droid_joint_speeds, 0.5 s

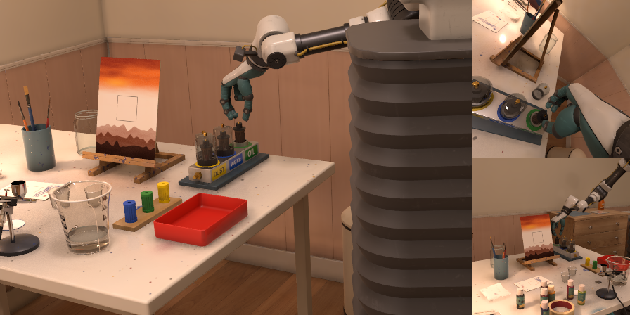R joints -11 42 92 15 -52 47, 390 -524 852, 0 0 -100, 82 -57 0, 24, tips 15 27 125, 24 66 126, 6 66 126, -10 40 66, -22 39 60. Torso joints 446. Base. Camera 205 1306 1338, 10 -95 -31, -99 -9 -6

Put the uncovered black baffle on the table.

[0.02, -0.04, -0.05, -0.02, 0.03, -0.03, 0.83, 0.000, 0.004, 0.000, 0.001, -0.003, 0.000, 0.000, -0.007, 0.000, 0.000, 0.000, 0.002, 0.002, 0.000, 0.000, 0.000, 0.000, 0.000, 0.000]
